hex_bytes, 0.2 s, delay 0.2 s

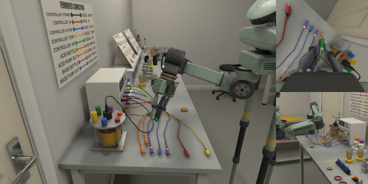R 56 373 669, -35 90 -27, -79 -44 -44, 13. Base. Camera 528, -1 37 93, 100 4 0

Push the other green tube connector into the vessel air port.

6D28D87A2671738510FFF800800800
